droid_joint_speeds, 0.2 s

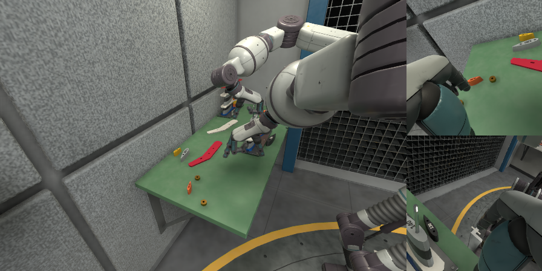R joints 136 29 -119 95 127 -106 -127, 628 -172 1058, 4 -26 -96, -99 -17 1, 79, tips 22 -11 153, 22 122 155, 9 54 93. L joints 139 36 -123 129 53 -71 120, 633 60 990, 4 -12 -99, -96 -26 0, 86, tips 21 14 152, 22 -130 153, 8 -54 93. Torso joints 457. Base. Camera 581 672 1422, 29 -82 -49, -95 -29 -8

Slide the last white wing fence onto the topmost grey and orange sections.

[-0.09, 0.14, -0.01, -0.21, 0.13, 0.08, 0.24, 0.46, -0.005, 0.034, -0.001, -0.004, -0.038, 0.002, 0.000, 0.000, 0.000, 0.00, -0.01, 0.00, -0.01, 0.00, 0.00, 0.00, 0.28, 0.000, 0.000, 0.000, 0.000, 0.000, 0.000, 0.000, 0.000, 0.000, 0.000, 0.000, 0.000, 0.00]
